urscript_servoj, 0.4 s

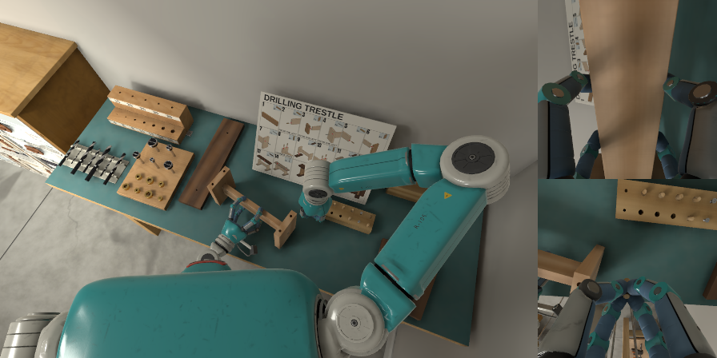R joints 99 69 -109 134 -92 61 54, 325 -250 181, 0 -1 -100, -90 -44 1, 1, tips 0 -8 122, 7 0 123, 0 7 123, -8 0 123. L joints -1 5 -50 93 -92 -11 139, 389 -65 77, 78 -63 -1, -44 -54 -72, 79, tips 0 48 123, 45 0 122, 0 -45 122, -48 0 122. Torso joints 571. Base. Camera 28 -166 1025, 44 4 -90, -4 -100 -7
servoj([1.7208, 1.2112, -1.9110, 2.3304, -1.6044, 1.0580, 0.9347]) # right
rq_move(252) # right
set_thumb([0.000, -0.008, 0.122]) # right
set_index([0.007, 0.000, 0.123]) # right
set_middle([0.000, 0.007, 0.123]) # right
set_ring([-0.008, 0.000, 0.123]) # right
servoj([-0.0121, 0.0824, -0.8675, 1.6173, -1.6062, -0.1889, 2.4201]) # left
rq_move(95) # left
set_thumb([0.000, 0.048, 0.123]) # left
set_index([0.045, 0.000, 0.122]) # left
set_middle([0.000, -0.045, 0.122]) # left
set_ring([-0.048, 0.000, 0.122]) # left
set_torso([0.571])
set_base([0.000, 0.000, 0.0000])

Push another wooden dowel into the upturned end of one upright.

servoj([1.7651, 1.1429, -1.8955, 2.3531, -1.5726, 1.0566, 0.7113]) # right
rq_move(255) # right
set_thumb([0.000, 0.012, 0.108]) # right
set_index([-0.022, 0.000, 0.098]) # right
set_middle([0.000, -0.022, 0.099]) # right
set_ring([0.021, 0.000, 0.099]) # right
servoj([-0.0205, 0.0768, -0.8587, 1.6260, -1.5856, -0.1775, 2.3890]) # left
rq_move(125) # left
set_thumb([0.000, 0.007, 0.110]) # left
set_index([-0.014, -0.008, 0.083]) # left
set_middle([0.007, 0.015, 0.084]) # left
set_ring([0.005, -0.005, 0.097]) # left
set_torso([0.569])
set_base([0.000, 0.000, -0.0006])
